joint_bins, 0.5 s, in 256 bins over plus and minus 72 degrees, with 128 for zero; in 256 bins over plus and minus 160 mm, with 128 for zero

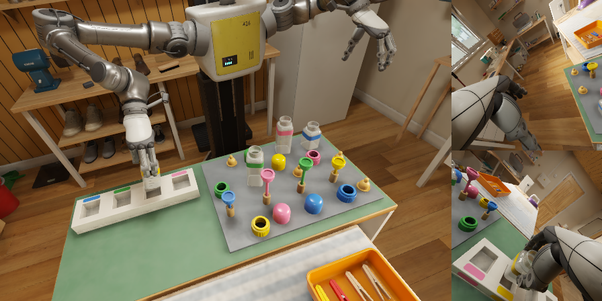R joints -29 108 23 118 -120 47 -127, 506 -485 970, 14 -17 -97, 98 -12 16, 43, tips 14 20 134, 26 79 135, 6 80 135, -11 46 60. L joints 79 77 -56 143 72 -98 98, 530 241 1096, 0 0 -100, -96 -29 0, 104, tips 9 10 133, 25 -112 135, 7 -113 135, -11 -113 131. Torso joints 664. Base. Camera 1024 -445 1413, -70 26 -66, 42 90 -9

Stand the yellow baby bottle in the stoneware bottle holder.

120 127 132 126 126 124 127 69 127 128 127 128 128 128 128 128 129 128 128 128 128 128 128 128 128 128 128 255 128 128 128 128 128 128 128 128 128 128 128 128 128 128 128 128
